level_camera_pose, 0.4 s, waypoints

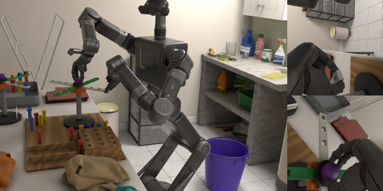R -324 477 1730, 0 100 0, -62 0 79, 29, tips 12 26 124, 26 72 125, 5 68 125, -10 43 56, -22 41 51. L -162 509 1657, -53 82 24, -41 0 -91, 8, tips 15 -30 124, 16 -63 125, 7 -45 62, -10 -43 56, -22 -42 51. Base. Camera 1542, 1 30 95, 100 -4 0
R419619683500600500438500579029t500500500i500500500m500500500r500500500l500500500 L459627664447582524459500409008t500500500i500500500m500500500r500500500l500500500 B500500500

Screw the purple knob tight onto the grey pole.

R419619682500600499438500578046t502491501i498505500m501511500r500498506l500498505 L459627664447582524459500409000t501488497i501510497
